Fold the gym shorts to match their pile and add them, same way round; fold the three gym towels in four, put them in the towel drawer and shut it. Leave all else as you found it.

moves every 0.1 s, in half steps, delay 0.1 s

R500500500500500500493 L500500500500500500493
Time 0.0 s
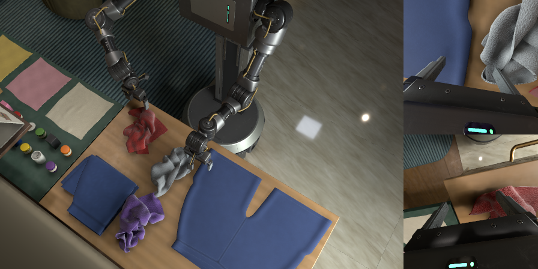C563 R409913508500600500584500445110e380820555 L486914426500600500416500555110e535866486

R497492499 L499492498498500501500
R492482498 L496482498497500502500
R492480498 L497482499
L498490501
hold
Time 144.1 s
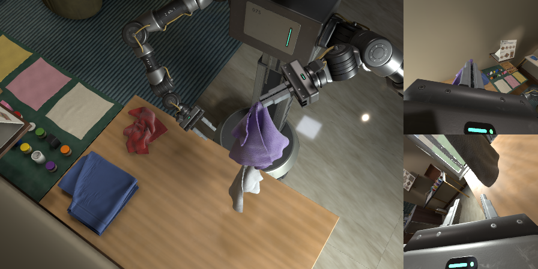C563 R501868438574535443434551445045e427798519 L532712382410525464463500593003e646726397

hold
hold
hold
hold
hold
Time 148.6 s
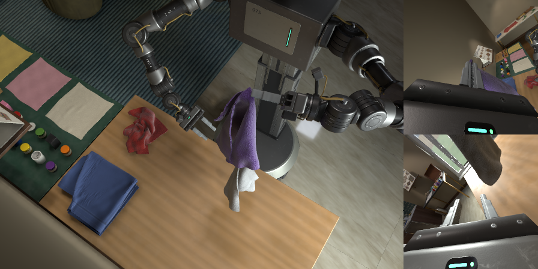C563 R501868438574535443434551445045e427798519 L526709388405496532511589544003e644746389

L497498507474516504500
L497498507475516506500
L497498507477516505500
L499500505477516505500
L499500505475516506500
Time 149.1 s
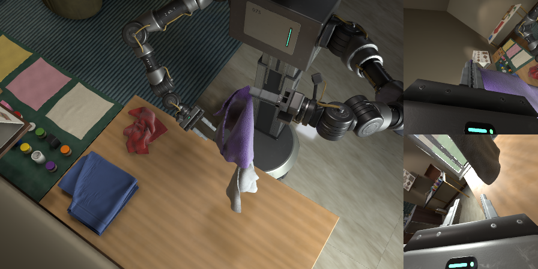C563 R501868438574535443434551445045e427798519 L525709389411500545512596524003e639743389

L497502507475516506500
L497500507475516506500
L497500507474514504500
L499500505476514503500
L499500505477516505500
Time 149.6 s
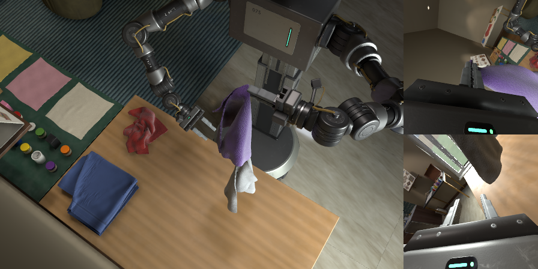C563 R501868438574535443434551445045e427798519 L525709390418508557509600499003e633737389

L498500504475516506500
L498502504475516506500
L498500504475516506500
L499502505477514505500
L499500503480512503500
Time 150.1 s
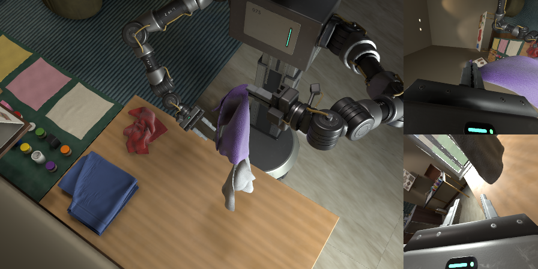C563 R501868438574535443434551445045e427798519 L524710391425516565503598479003e627730391

L499500503485510502500
L499500503488508503500
hold
hold
hold
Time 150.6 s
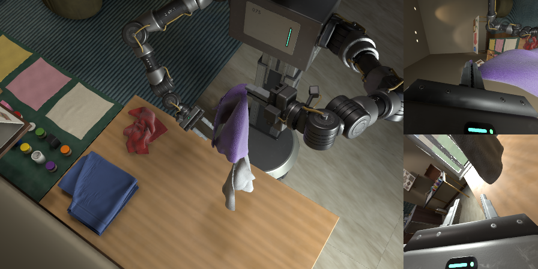C563 R501868438574535443434551445045e427798519 L524710391429521567501596471003e624727392

hold
hold
hold
hold
hold
hold
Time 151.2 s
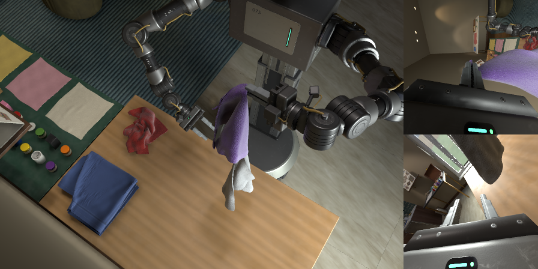C563 R501868438574535443434551445045e427798519 L524710391429521567501596471003e624727392

hold
hold
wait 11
R495500499499504503500 L492498495498496501500
R488500496500508507497 L482498490499494503500
R481500493500512512500 L471498483499490503500
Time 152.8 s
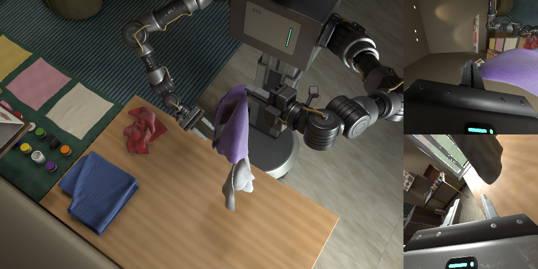C563 R499868438571537440430549447042e426798519 L522710390427520565501596471003e623727392

R476500491499514514500 L460500477501486502500
R472498489499518517500 L453498472502482503500
R469498488500520519500 L449498470500480504500
R468496486499522522500 L446498469500478504500
R470496485499522522497 L447500471500478504500
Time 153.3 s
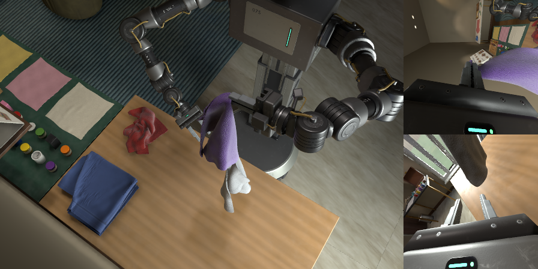C563 R492868435555546431417537459042e424795522 L510710383418518554503596472003e617727393

R471496487501522521500 L448500476500480504500
R473496486500520519500 L450498476500480504500
R473496486498520520500 L450496479502480503500
R476494487499522522500 L453498484502480503500
R476494487499522522500 L453498489500480504500
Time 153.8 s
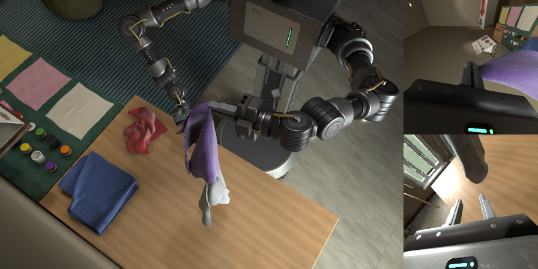C563 R485867431531554422405520476039e424793521 L497710377409514539505597475003e610727393

R476492487501522521500e504494484 L455498492500478504500
R477492486500522519497e506496480 L457498495500478504500
R479490485498520520500 L462498500500480504500
R482492485499522517500 L464498506500484504500
R484492486499522514500 L465498512501486502500
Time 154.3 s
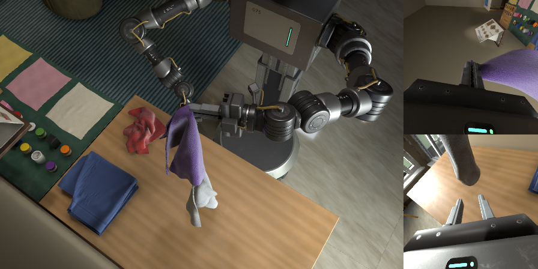C563 R479865427504557418400502497036e426793517 L485709377403510521505597477003e607727393

R484490486498524508500 L465498516501488502500e486488508
R486488485498524504500 L466498521
R484488486498524501500 L466500521498494501500
R486488485498524501500 L466498521500494500500
R486488485498524501500 L465498519500492500500
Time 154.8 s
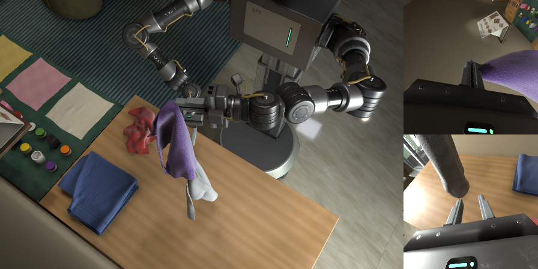C563 R475862424487556418401499516036e428796512 L477709381402510515506597477003e602725395

R487488487498524501497 L464498522500494500500
R489486486498524501497 L462498523498494501500
R489484486497526502500 L461498524498494501500
R489484486497524502500 L461500524500494500500
R492486486498524501500 L461500524500494500500
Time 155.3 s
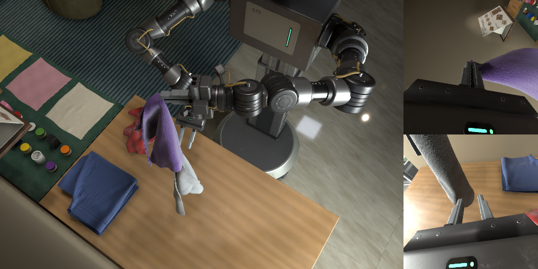C563 R472858420468554422407499537033e432800507 L466709387401510510507597478003e594724398

R492484486498524501500 L461500524500494500500
R492482486498524501500 L459498525498494501500
R492480486497524502500 L458498528498494501500
R493482488497524502500 L457498526500492500500
R493480485498524501500 L457500526500492500500
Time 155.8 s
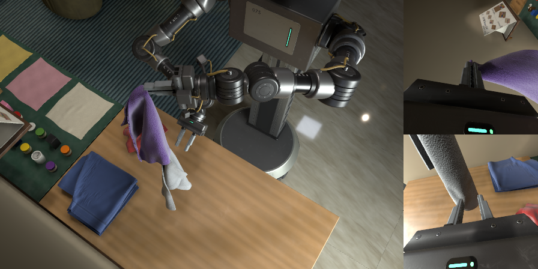C563 R469854416452552430417499556033e439810505 L455709394401509504508597478003e584722403

R496482486498524501500 L457500526500494500500
R497480488498524501500 L457500529500494500500
R499478487497524502497 L457498529499494503500
R499482487497522502500 L458498528499494503500
R502482487498520501500 L462500523500494500500e464492529
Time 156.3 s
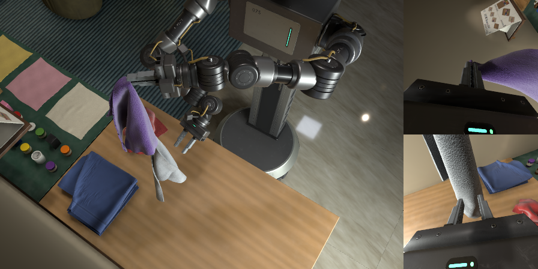C563 R469849413437550441431500572030e447815498 L444709401400508499508597478003e574722409

R501486490498516501500 L471500518e472490527
R501490495498510501500 L481498514
L490498511498498501500
R502498499500502500500
L500500500500500500500
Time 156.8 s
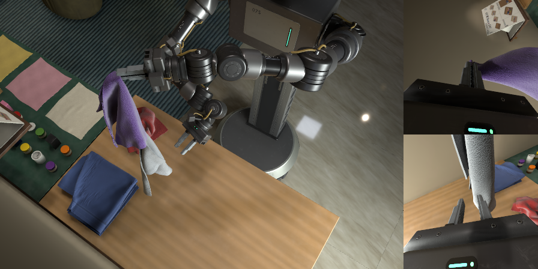C563 R469847411432550446437500578030e450816495 L439709404400508496509597478003e569721413

hold
hold
hold
hold
hold
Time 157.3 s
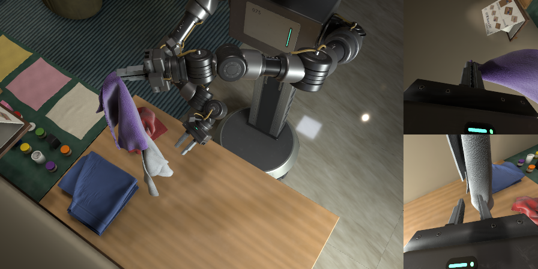C563 R469847411432550446438500578030e450816495 L439709404400509497509597479003e569721413

L503498501
hold
hold
hold
hold
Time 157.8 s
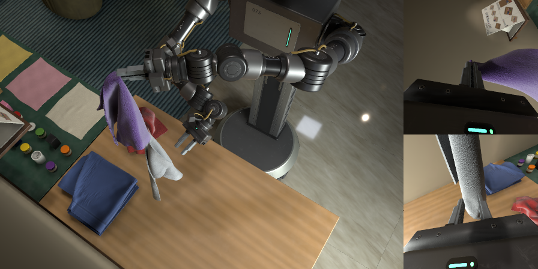C563 R469847411432550446438500578030e450816495 L439709403400509497509597479003e569721413

hold
hold
hold
hold
hold
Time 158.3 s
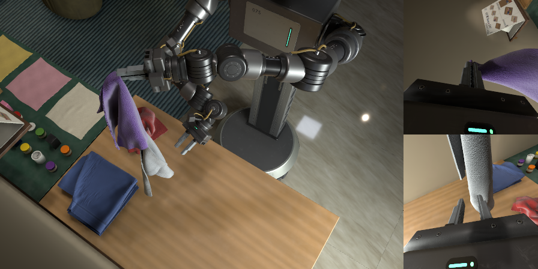C563 R469847411432550446438500578030e450816495 L439709403400509497509597479003e569721413

hold
hold
hold
hold
hold
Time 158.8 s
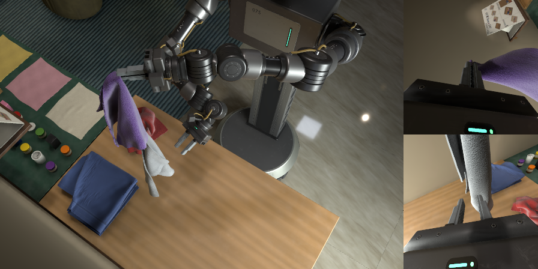C563 R469847411432550446438500578030e450816495 L439709403400509497509597479003e569721413

hold
hold
hold
hold
hold
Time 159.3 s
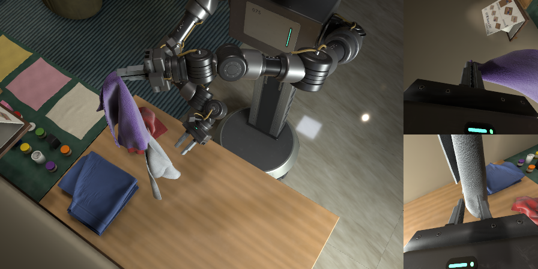C563 R469847411432550446438500578030e450816495 L439709403400509497509597479003e569721413

hold
hold
hold
hold
hold
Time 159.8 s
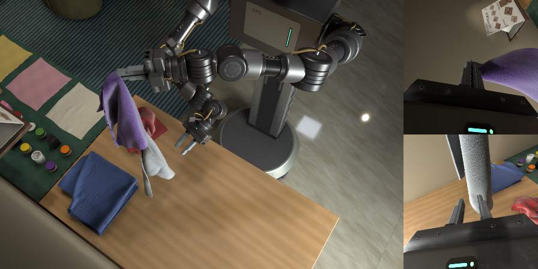C563 R469847411432550446438500578030e450816495 L439709403400509497509597479003e569721413

hold
hold
hold
hold
hold
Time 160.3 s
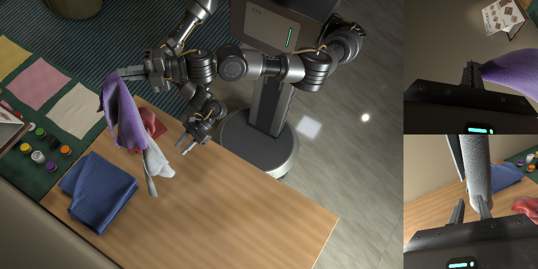C563 R469847411432550446438500578030e450816495 L439709403400509497509597479003e569721413

hold
hold
hold
hold
hold
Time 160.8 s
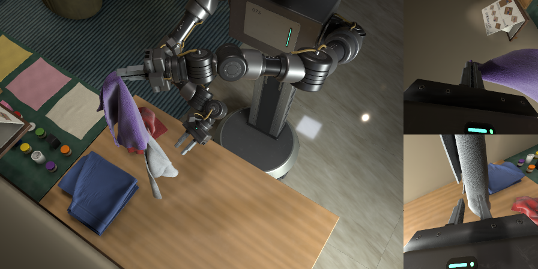C563 R469847411432550446438500578030e450816495 L439709403400509497509597479003e569721413

hold
hold
hold
hold
hold
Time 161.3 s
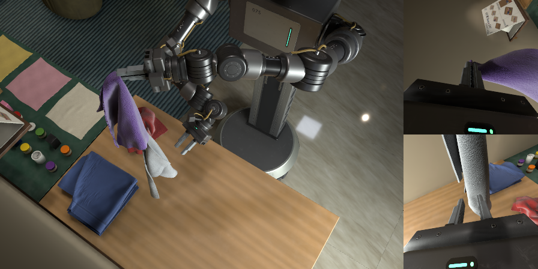C563 R469847411432550446438500578030e450816495 L439709403400509497509597479003e569721413

hold
hold
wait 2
R499498494
R494496487500502500500
R490496480500504500500
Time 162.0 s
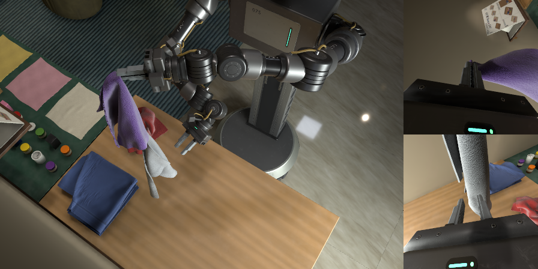C563 R468847410432550446438500578030e451816494 L439709404400509497509597479003e569721413

R488494472500506500497
R485494467500506500500
R485492464500506500497
R483492464500506500500
R484492463500506500500
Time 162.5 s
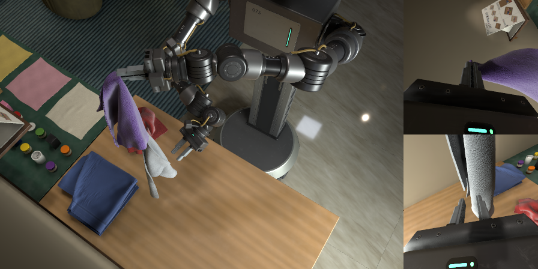C563 R465846402429550450442500581026e455815490 L439709403400509497509597479003e569721413

R484492465500506500500
R487492471
R489494478498504501497
R494496483498502501497
hold
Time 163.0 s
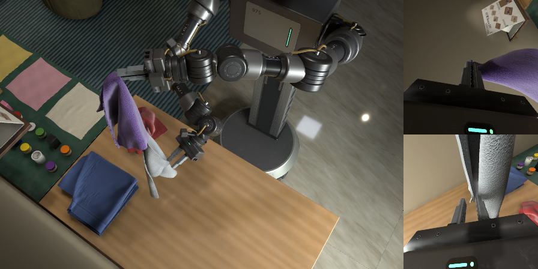C563 R461844394427550453446500584023e459814485 L439709403400509497509597479003e569721413

hold
hold
hold
hold
hold
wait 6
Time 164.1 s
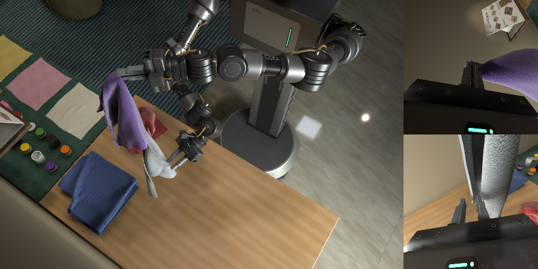C563 R460844394427550453446500584023e459814485 L439709403400509497509597479003e569721413

hold
hold
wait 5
R497502499
R493504497
R490506495
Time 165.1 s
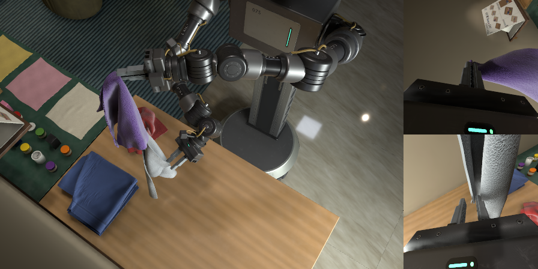C563 R460844394427550453446500584023e458814485 L439709403400509497509597479003e569721413

R489506493
R486510492
R484510493
R486510492
R487508494
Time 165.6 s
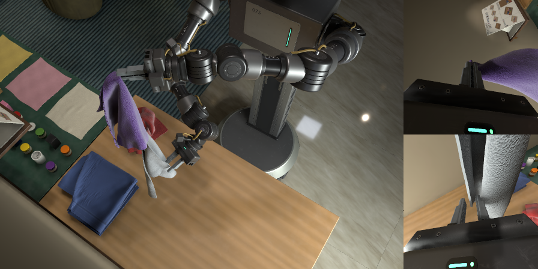C563 R456847392427550453446500584023e458813485 L439709403400509497509597479003e569721413

R491508494
R492504495
R496502498
hold
hold
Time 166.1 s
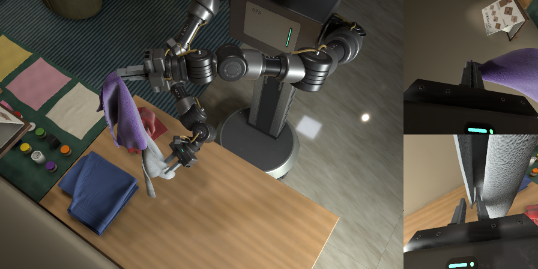C563 R454848390427550453446500584023e458813485 L439709403400509497509597479003e569721413

hold
hold
hold
R501500502500500500477
hold
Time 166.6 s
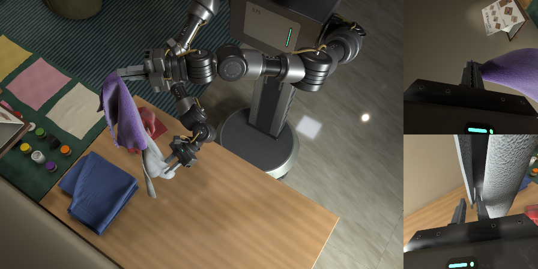C563 R454848390427550453446500584023e458813485 L439709403400509497509597479003e569721413

hold
R500498500
hold
hold
hold
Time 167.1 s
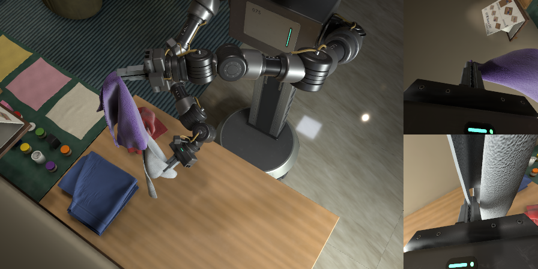C563 R454848391427550453446500584003e458813485 L439709403400509497509597479003e569721413

hold
hold
hold
hold
hold
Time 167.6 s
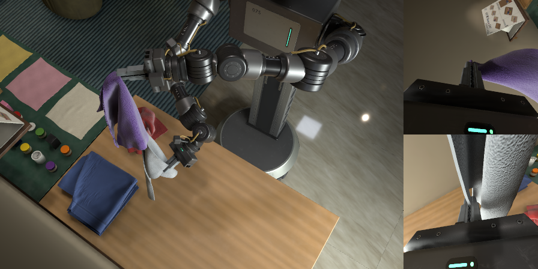C563 R454848390427550453446500584003e458813485 L439709403400509497509597479003e569721413

hold
hold
hold
hold
hold
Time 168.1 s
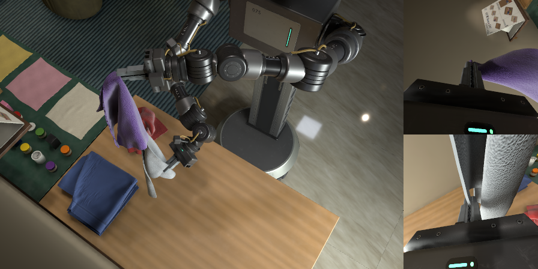C563 R454848390427550453446500584003e458813485 L439709403400509497509597479003e569721413

hold
hold
hold
hold
hold
hold
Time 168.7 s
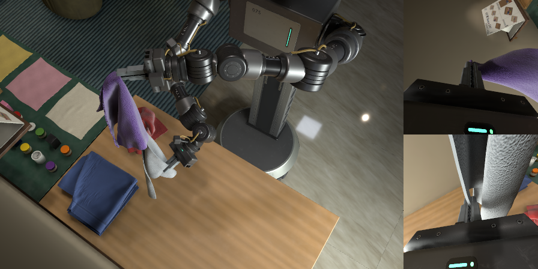C563 R454848390427550453446500584003e458813485 L439709403400509497509597479003e569721413

hold
hold
hold
hold
hold
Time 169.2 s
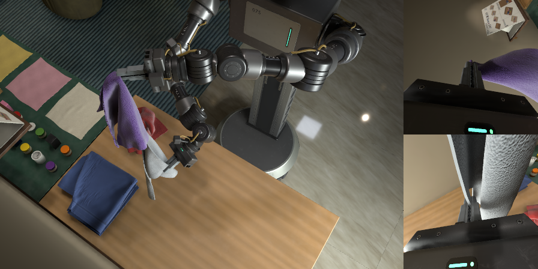C563 R454848390427550453446500584003e458813485 L439709403400509497509597479003e569721413

hold
hold
hold
hold
hold
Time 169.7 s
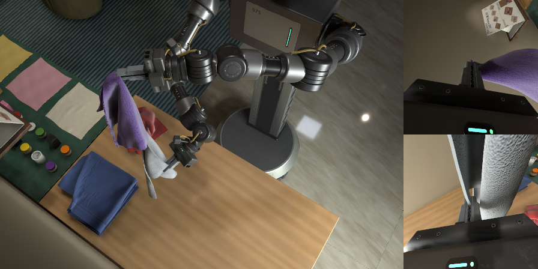C563 R454848390427550453446500584003e458813485 L439709403400509497509597479003e569721413

hold
hold
hold
hold
hold
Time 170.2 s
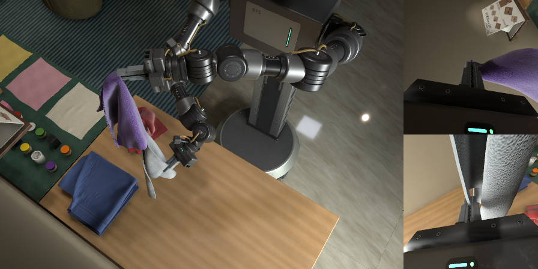C563 R454848390427550453446500584003e458813485 L439709403400509497509597479003e569721413

R500502504500498500500 L509500499
R498504508501496502500 L520502495502500499500
R495504515502492503500 L532504490503500498500
R494504518503488505500 L540506489505500497500
R492504521503486505500 L550508486505500497500
R491506524503484505500 L553508487505502497500
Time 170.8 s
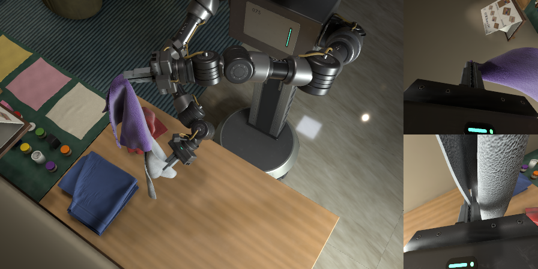C563 R453849394429549449440497580003e453813489 L446711401401510497510598481003e577721407

R491504524501484506500 L553510484506502494500
R491504524502484508500 L553512484506502494500
R491504524504484507500 L553512484507500496500
R494504525504484507500 L553514484507500496500
R493502523504484507500 L552514485507500496500e550500482
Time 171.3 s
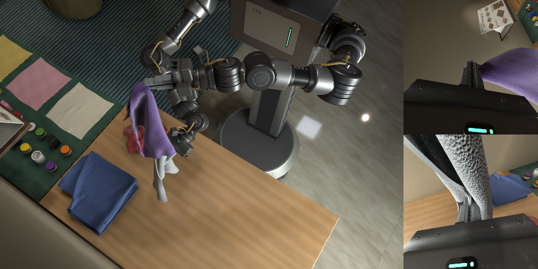C563 R451851400434546441430491571003e444809497 L460714397401513498514598487003e591722400

R493502523504484507500 L553514487507502496500e551500483
R493502523503484505500 L553514487505502497500
R495500522501484506500 L552514485505500497500
R493500523502484508500 L552514485507500496500
R495500522504484507500 L550516486507500496500
